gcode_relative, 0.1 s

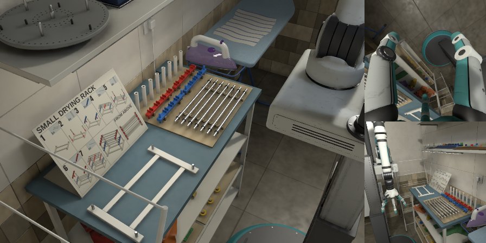R 55 -330 1063, 1 0 -100, 0 100 0, 158, tips 0 -90 147, 85 -28 147, 53 73 147, -53 73 147, -85 -28 147. Base. Camera -2 918 1921, 38 -64 -67, -86 -51 0

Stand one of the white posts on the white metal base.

G91 G1 X-0.2 Y0.4 Z-6.7
